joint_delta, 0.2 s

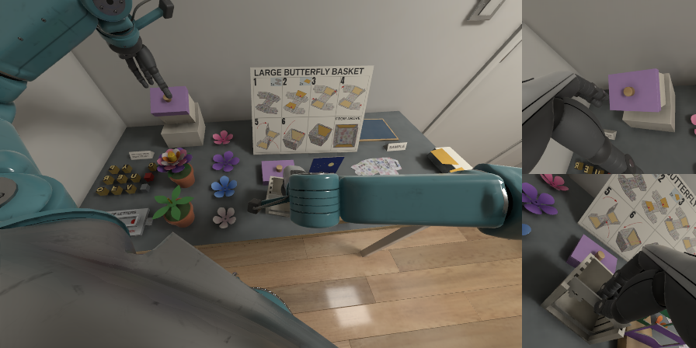R joints 98 2 -102 116 -136 83 -82, 389 97 106, 3 3 -100, 92 39 4, 0, tips 15 39 125, 21 51 126, 4 51 126. L joints 81 87 -46 118 64 -113 97, 409 508 285, 12 -9 -99, -22 -97 6, 96, tips 15 12 123, 21 -106 124, 4 -106 125. Torso joints 262. Base. Camera 150 38 509, 52 31 -79, 51 -86 0

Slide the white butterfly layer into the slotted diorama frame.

R501500501500502501500500t500499500i500501500m500501500 B500500500
